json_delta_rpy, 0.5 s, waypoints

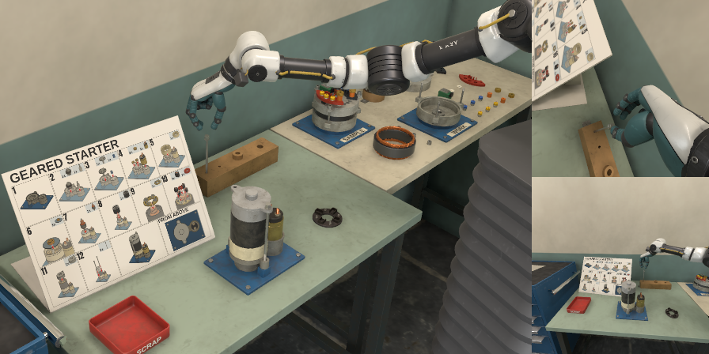R 491 -660 199, 0 0 -100, 84 -54 0, 19, tips 15 30 124, 24 63 125, 6 63 125, -10 40 66, -21 40 59. Base. Camera 1197 760 1107, -44 -71 -56, -86 50 5

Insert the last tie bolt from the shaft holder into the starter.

{"arm": {"position": {"x": -6.6, "y": -8.7, "z": -17.4}, "rotation": {"roll": 0.0, "pitch": 0.0, "yaw": 3.1}, "grip": 0.20, "thumb": {"thumb_x": 0.0, "thumb_y": -0.2, "thumb_z": 0.1}, "index": {"index_x": -0.1, "index_y": 0.5, "index_z": -0.1}, "middle": {"middle_x": 0.0, "middle_y": 0.5, "middle_z": 0.3}, "ring": {"ring_x": -0.1, "ring_y": -0.1, "ring_z": 0.0}, "little": {"little_x": -0.4, "little_y": 0.0, "little_z": -0.7}}, "base": {"forward": -0.1, "left": -0.1, "turn_left": 0.0}}
